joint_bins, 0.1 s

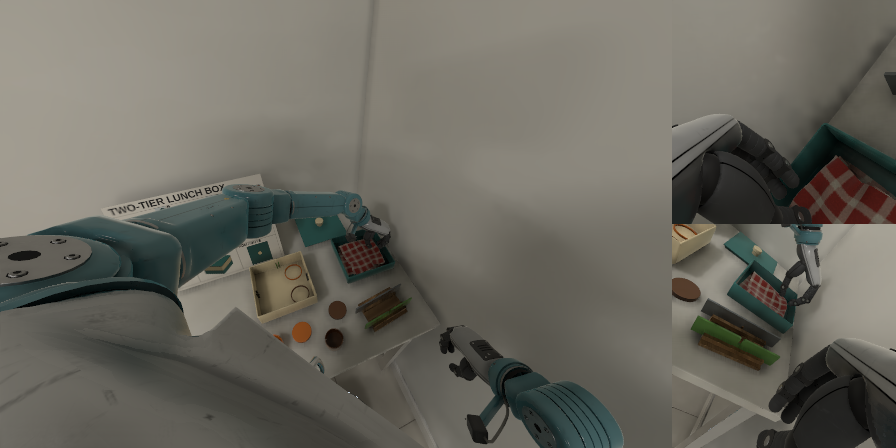R joints 3 29 -33 131 19 -74 9, 330 -109 895, 0 0 -100, 79 61 0, 18, tips 15 30 124, 21 63 125, 4 63 125. L joints 60 27 -82 52 95 -34 -40, 573 175 817, 0 0 -100, -65 76 0, 19, tips 15 -30 125, 21 -64 125, 4 -64 125. Torso joints 388. Base. Head 32 48. Camera 110 42 1442, 56 36 -75, 53 -85 0

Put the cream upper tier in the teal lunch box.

128 128 128 128 128 129 128 48 128 128 128 128 128 128 128 128 128 133 143 124 153 121 131 145 50 128 128 128 128 128 128 128 128 128 129 128 128 128 128 128
